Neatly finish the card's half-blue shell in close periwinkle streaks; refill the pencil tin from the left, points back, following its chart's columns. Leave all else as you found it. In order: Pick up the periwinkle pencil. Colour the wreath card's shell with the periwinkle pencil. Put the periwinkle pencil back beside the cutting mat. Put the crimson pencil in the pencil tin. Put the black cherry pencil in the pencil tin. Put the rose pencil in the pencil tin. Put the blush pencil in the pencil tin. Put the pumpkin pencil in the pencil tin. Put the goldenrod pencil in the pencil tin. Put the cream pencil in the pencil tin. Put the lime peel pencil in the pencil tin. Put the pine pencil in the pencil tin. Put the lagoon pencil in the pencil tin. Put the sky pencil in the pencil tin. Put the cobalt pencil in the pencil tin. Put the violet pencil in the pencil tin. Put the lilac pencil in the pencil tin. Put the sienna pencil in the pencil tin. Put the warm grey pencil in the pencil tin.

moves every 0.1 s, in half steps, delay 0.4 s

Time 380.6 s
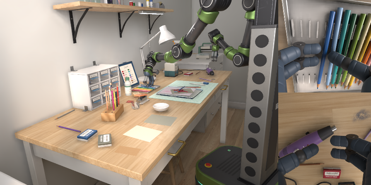C516 R657580721500600500449500414018t500482630i512517631m488516631e676565635 L511611658495599489448488415012t500514629i512486630m488483630e565541605

Lt500502502
hold
L497492497
L493482498501500501500t500504501i500498500m500498500
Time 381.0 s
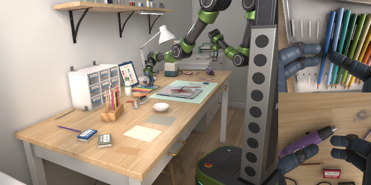C516 R657580721500600500449500414018t500482630i512517631m488516631e676565635 L511611658495599489448488415012t500515629i512486630m488485630e565541605

L486478500t500513501i500490501m500490501
L479478504503500503500t500510500
L474476508t500505499i500493500m500493500
L470474512
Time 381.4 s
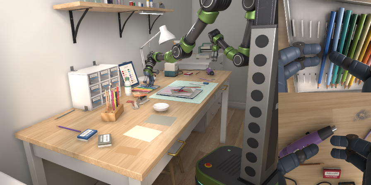C516 R657580721500600500449500414018t500482630i512517631m488516631e676565635 L511611657495599489448488415013t500516630i512486630m488486630e565541605

L474482511
L481494507
L490504501
L494502500500500500500
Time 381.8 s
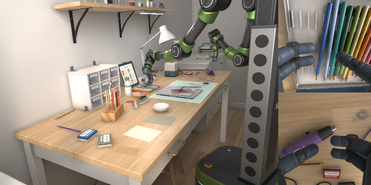C516 R657580721500600500449500414018t500482630i512517631m488516631e676565635 L507607658493599490448488415032t500526630i512477631m488476631e563539606

L499500499
hold
hold
hold
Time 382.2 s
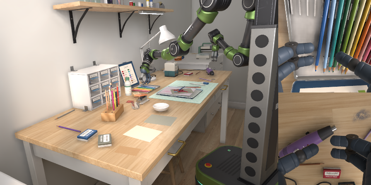C516 R657580721500600500449500414018t500482630i512517631m488516631e676565635 L504606660493599490448488415032t500525630i512476631m488476631e561536608

hold
L502498496
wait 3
L500506497
L500512497
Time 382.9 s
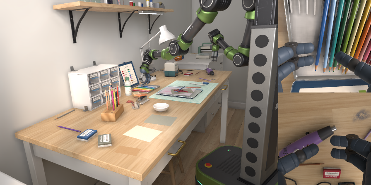C516 R657580721500600500449500414018t500482630i512517631m488516631e676565635 L504606660493599490448488415032t500525630i512476631m488476631e561536608

L501518499
L501518499
L501514499
L500510497
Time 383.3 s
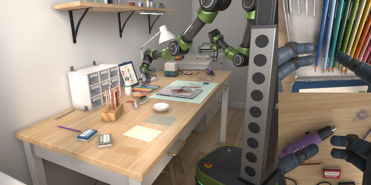C516 R657580721500600500449500414018t500482630i512517631m488516631e676565635 L504607660493599490448488415032t500525630i512476631m488476631e561536608

L500506497
L500504497
L499500496
L500500494
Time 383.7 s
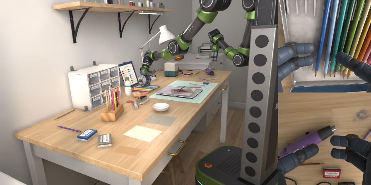C516 R657580721500600500449500414018t500482630i512517631m488516631e676565635 L504610660493599490448488415032t500525630i512476631m488476631e560535609

L499498493
L497498491
L497496491
L497498491
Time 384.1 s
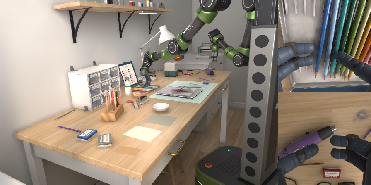C516 R657580721500600500449500414018t500482630i512517631m488516631e676565635 L504611660493599490448488415032t500525630i512476631m488476631e560534609

L497498491
hold
hold
hold
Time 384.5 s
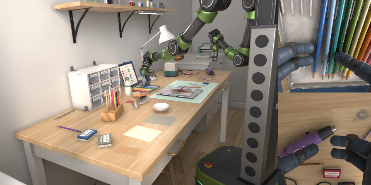C516 R657580721500600500449500414018t500482630i512517631m488516631e676565635 L503611659493599490448488415032t500525630i512476631m488476631e560535608

L501492499
L503486500
L503476500
L503472497
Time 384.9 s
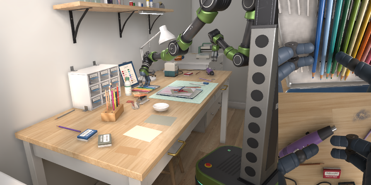C516 R657580721500600500449500414018t500482630i512517631m488516631e676565635 L503611658493599490448488415032t500525630i512476631m488476631e560536608

L503476497
hold
hold
hold
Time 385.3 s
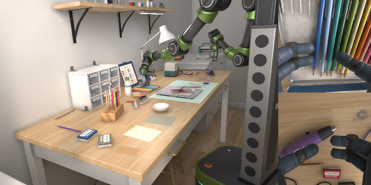C516 R657580721500600500449500414018t500482630i512517631m488516631e676565635 L503608658493599490448488415032t500525630i512476631m488476631e561537607

hold
L500506500
L501516499
L501522499
L501520499
L500514497
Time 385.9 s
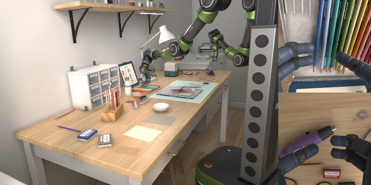C516 R657580721500600500449500414018t500482630i512517631m488516631e676565635 L503606658493599490448488415032t500525630i512476631m488476631e561537607

L500508497
L499504493
L497500491500500500500
L495498489
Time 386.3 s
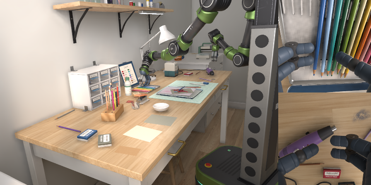C516 R657580721500600500449500414018t500482630i512517631m488516631e676565635 L503610659493599490448488415032t500525630i512476631m488476631e560536608

L495498489
hold
L499498493
L502494496
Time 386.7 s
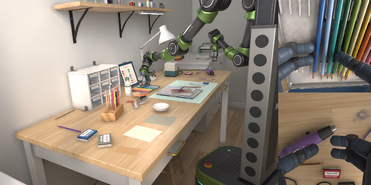C516 R657580721500600500449500414018t500482630i512517631m488516631e676565635 L503611658493599490448488415032t500525630i512476631m488476631e560536607

L501488499
L503478500
L503470500
L503474500
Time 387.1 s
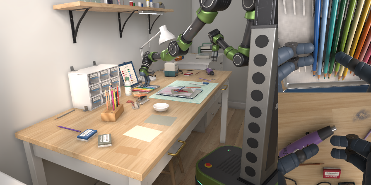C516 R657580721500600500449500414018t500482630i512517631m488516631e676565635 L502611657493599490448488415032t500525630i512476631m488476631e560537607

hold
hold
hold
hold
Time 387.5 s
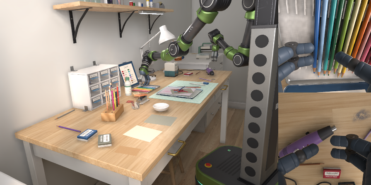C516 R657580721500600500449500414018t500482630i512517631m488516631e676565635 L502608657493599490448488415032t500525630i512476631m488476631e561538606

L500490492499502501500t500496500i500504500m500504500
L499482484497502503500t500495500i500505500m500505500
L498474460494506508500t500495500i500505500m500505500
L496470435493510513500i500502500m500502500
L497460407495512515500t500496498i500503499m500503499
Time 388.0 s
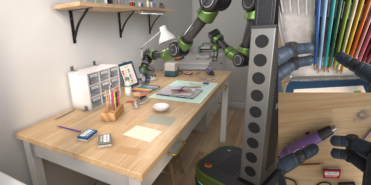C516 R657580721500600500449500414018t500482630i512517631m488516631e676565635 L502606657493599490448488415032t500525630i512476631m488476631e561538606

L497448390500514517500t500498500i500503500m500503500
L497434378504514516500t500496498i500503499m500503499
L497422375508514517500t500500501i500501501m500501501
L500412376512514516500t500497499i500502499m500503499
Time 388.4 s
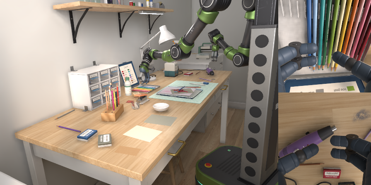C516 R657580721500600500449500414018t500482630i512517631m488516631e676565635 L502602651488598487446483418022t500520629i512481630m488481631e566546598

L503406376517516515500t500501501i500500501m500500501
L506402376519516515500
L507400374521516516500
L507406380521514516500
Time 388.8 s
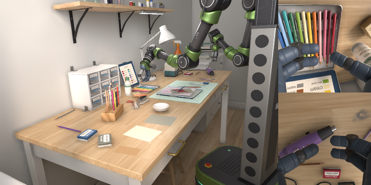C516 R657580721500600500449500414018t500482630i512517631m488516631e676565635 L501592632478597492441480422016t500517629i512483630m488483630e574558580

L510416388519514515500
L509434405517512515500
L508454424512510513500
L504476446510506510500
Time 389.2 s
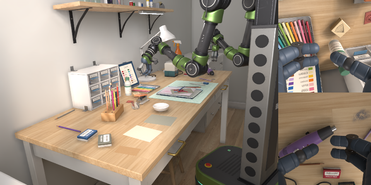C516 R657580721500600500449500414018t500482630i512517631m488516631e676565635 L502576612470595505435484425017t500517629i512483631m488484631e583564564

L504494466
L502502482
hold
hold
